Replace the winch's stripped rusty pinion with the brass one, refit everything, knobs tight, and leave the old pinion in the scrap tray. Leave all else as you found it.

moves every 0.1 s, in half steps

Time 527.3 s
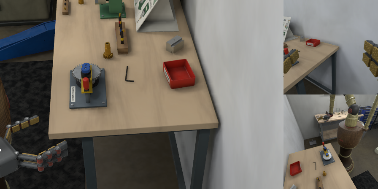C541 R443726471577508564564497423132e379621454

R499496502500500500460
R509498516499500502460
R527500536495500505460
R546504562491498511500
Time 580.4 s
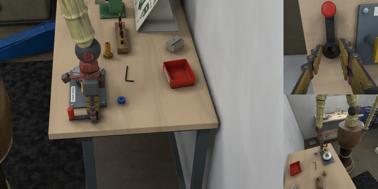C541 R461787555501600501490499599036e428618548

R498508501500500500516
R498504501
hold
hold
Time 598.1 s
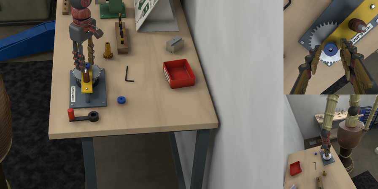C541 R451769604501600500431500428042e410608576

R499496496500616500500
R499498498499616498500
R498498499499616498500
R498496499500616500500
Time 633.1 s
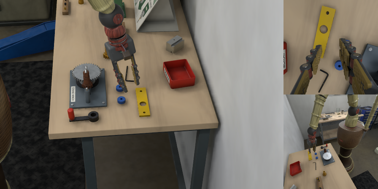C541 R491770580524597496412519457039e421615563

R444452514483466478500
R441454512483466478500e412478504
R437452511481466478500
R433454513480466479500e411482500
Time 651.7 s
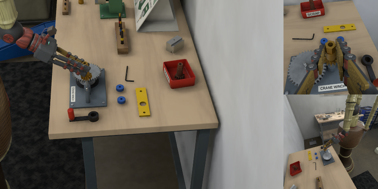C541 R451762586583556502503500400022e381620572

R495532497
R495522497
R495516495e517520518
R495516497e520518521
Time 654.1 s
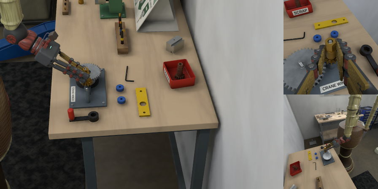C541 R450769587583554486484499401022e385628585

R501506498
R499508498
R499508496
R499508496
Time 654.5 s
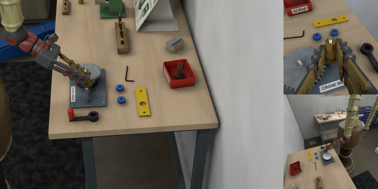C541 R450771587583554486484499401022e386630586

R499504496
R499500496
hold
hold
R499498498500500500516
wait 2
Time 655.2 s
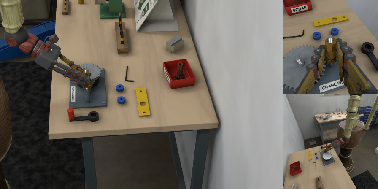C541 R450772587583554486484499401022e386631587

hold
hold
hold
hold
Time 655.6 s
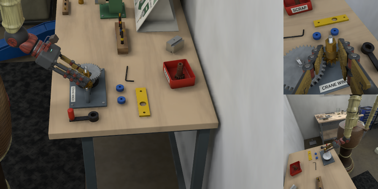C541 R450772587583554486484499401037e386631587

R499496496
R497492497
R487472499
R480446502502502501516
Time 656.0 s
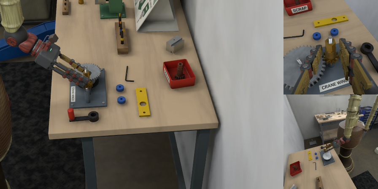C541 R450770587583554486484499401038e385629586

R485418504517510510500
R503404503531522520500
R539412499541530528500
R573434492544536531500
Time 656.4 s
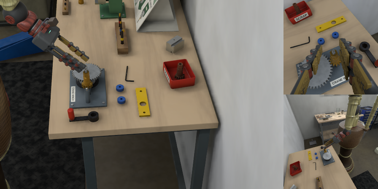C541 R450754588574566487472514405038e380608573

R597468483543540534500
R605494481540542532500
R596516479534540532500
R585524478529540529500
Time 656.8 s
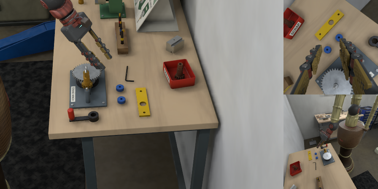C541 R471752585552585490441527424042e393600565

R573526478524536525500
R559526479520532521500e587518499
R551524482516528518500
R548522485516528518500
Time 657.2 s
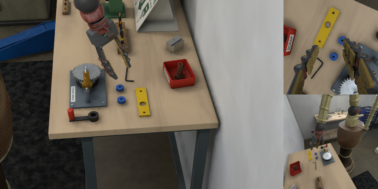C541 R485758582535594493421525444055e413602565

R548528485514528519500e585530499
R548536487512528520500
R546534487512528520500
R548538487512532521500
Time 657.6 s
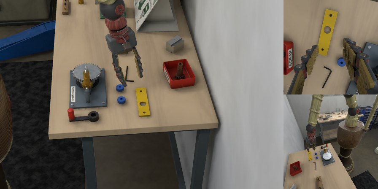C541 R495765579519598495408517463055e428608563

R554552485512540528500
R546558487509538526500
R529554492507526519500
R510534497504514507500
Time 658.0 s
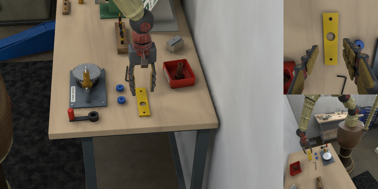C541 R505777577501600499401501487054e442624560

R498512499501506502500
hold
hold
hold
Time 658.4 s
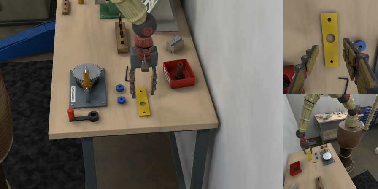C541 R505778576500600500401500490055e443625560

hold
hold
R499498502
R499498502
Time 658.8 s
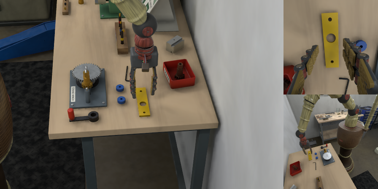C541 R505779577500600500401500490055e443626560

hold
hold
R498514499
R498530499502498499500
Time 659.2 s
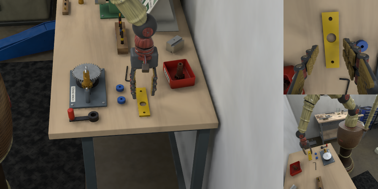C541 R505781577500600500401500490055e443627561

R496538499
R498530499
R496524499
R498518501
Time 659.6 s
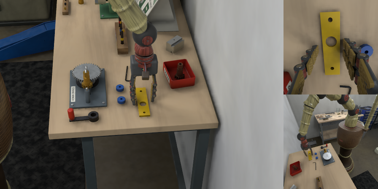C541 R505788577500600500401500489055e446632561

hold
R498500501
hold
R498496499500500500474
R498496499
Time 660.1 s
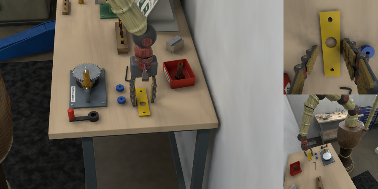C541 R505789577500600500401500489055e446633561

hold
hold
hold
hold
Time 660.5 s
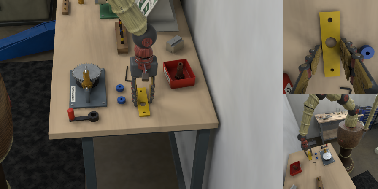C541 R505789577500600500401500489039e446633561

hold
hold
hold
hold
